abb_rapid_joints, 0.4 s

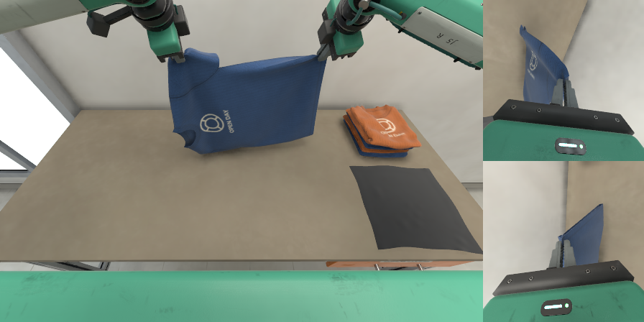R joints 101 46 -79 105 -109 86 -44, 671 -217 1175, 60 1 -80, -78 -21 -59, 4. L joints 113 40 -88 113 78 -88 -4, 603 145 1202, 59 1 -81, 79 22 58, 4. Torso joints 624. Base. Head 0 52. Camera 131 0 1408, 61 0 -79, 0 -100 0
T_ROB_R: MoveAbsJ [100.7,45.9,-79.5,105.4,-109.2,85.9,-43.6], vmax, fine, tool0;
T_ROB_R: g_MoveTo 4.4;
T_ROB_L: MoveAbsJ [113.4,40.0,-88.2,113.1,78.1,-88.4,-4.3], vmax, fine, tool0;
T_ROB_L: g_MoveTo 4.1;
Set_torso [624.2];
Set_base [0.0,0.0,0.0];
Set_head [-0.1,51.9];

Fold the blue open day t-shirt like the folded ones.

T_ROB_R: MoveAbsJ [100.1,47.0,-79.6,108.2,-109.5,86.2,-42.2], vmax, fine, tool0;
T_ROB_R: g_MoveTo 6.4;
T_ROB_L: MoveAbsJ [112.7,40.9,-88.3,116.6,77.5,-88.7,-1.7], vmax, fine, tool0;
T_ROB_L: g_MoveTo 5.9;
Set_base [0.0,-0.1,0.0];
